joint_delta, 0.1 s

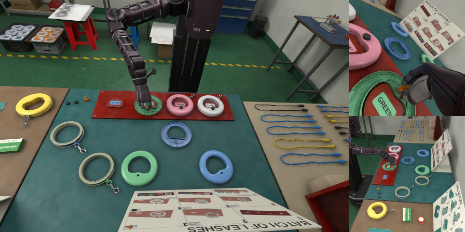R joints 65 69 -85 98 67 -36 21, 513 -292 43, 0 4 -100, 95 30 1, 9, tips 12 28 104, 20 50 106, 5 49 105, -8 35 50, -18 34 45. Torso joints 647. Base. Camera 1063 -255 648, -63 11 -77, 6 99 10

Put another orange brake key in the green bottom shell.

R495498499498495505503491t500506498i499497499m500498499r500500500l500500500
